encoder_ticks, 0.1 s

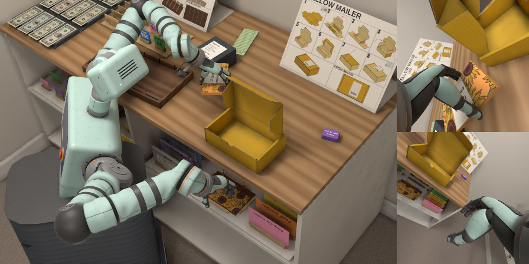R joints 76 137 -44 127 147 -59 10, 430 -352 971, -1 0 -100, 91 41 -1, 56, tips 13 5 104, 18 74 105, 3 73 105. L joints 117 84 -75 132 102 -92 87, 519 190 913, 5 17 -98, -96 27 0, 80, tips 13 8 104, 18 -85 105, 4 -85 105. Torso joints 87. Base. Camera 322 -1284 2230, 6 69 -72, 98 -16 -8
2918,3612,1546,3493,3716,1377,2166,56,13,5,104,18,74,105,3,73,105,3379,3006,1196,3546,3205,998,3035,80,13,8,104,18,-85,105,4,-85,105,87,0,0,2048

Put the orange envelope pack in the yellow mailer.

2919,3613,1545,3494,3716,1378,2165,57,13,5,104,18,73,105,3,73,105,3476,2921,1152,3606,3290,867,3296,65,13,-13,107,18,-71,107,4,-78,105,87,0,0,2048
